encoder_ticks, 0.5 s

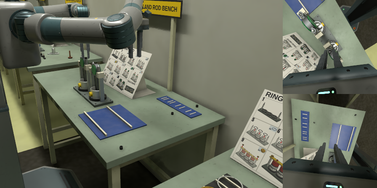R joints 93 65 -73 117 100 -107 -36, 499 -377 328, 1 0 -100, -100 0 -1, 36. L joints 93 25 -87 130 95 -91 -13, 417 53 241, 0 0 -100, -88 48 0, 21. Torso joints 801. Base. Camera -129 -1360 604, 52 77 -38, 83 -56 1
3101,2790,1221,3383,3184,836,1635,36,3107,2329,1059,3531,3125,1009,1904,21,801,0,0,2048

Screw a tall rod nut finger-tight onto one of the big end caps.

3100,2790,1221,3384,3184,837,1635,36,3129,2331,1033,3532,3129,1036,2758,21,802,0,0,2048
